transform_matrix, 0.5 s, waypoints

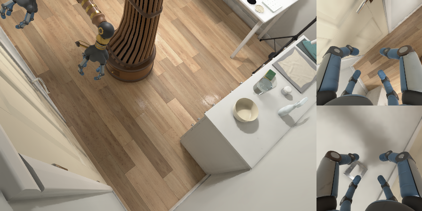R 877 -3 1165, 82 0 -58, 0 100 0, 89, tips 0 -54 178, 54 0 178, 0 54 178, -54 0 178. L 690 502 1119, 50 7 -87, 4 -100 -5, 90, tips 0 56 179, 54 0 179, 0 -54 179, -54 0 179. Camera 927 1149 2245, -35 -20 -92, -77 62 16
right matrix: -0.577 -0.003 0.816 0.877 -0.004 1.000 0.001 -0.003 -0.816 -0.003 -0.577 1.165; gripper: 0.089; thumb: 0.000 -0.054 0.178; index: 0.054 0.000 0.178; middle: 0.000 0.054 0.178; ring: -0.054 0.000 0.178
left matrix: 0.867 0.044 0.497 0.690 0.012 -0.998 0.068 0.502 0.499 -0.053 -0.865 1.119; gripper: 0.090; thumb: 0.000 0.056 0.179; index: 0.054 0.000 0.179; middle: 0.000 -0.054 0.179; ring: -0.054 0.000 0.179

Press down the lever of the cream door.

right matrix: -0.577 -0.002 0.817 0.877 -0.004 1.000 0.000 -0.003 -0.817 -0.003 -0.577 1.166; gripper: 0.090; thumb: 0.000 -0.055 0.178; index: 0.055 0.000 0.178; middle: 0.000 0.055 0.178; ring: -0.055 0.000 0.178
left matrix: 0.789 0.063 0.611 0.795 0.007 -0.996 0.094 0.451 0.615 -0.070 -0.786 1.074; thumb: 0.000 0.054 0.179
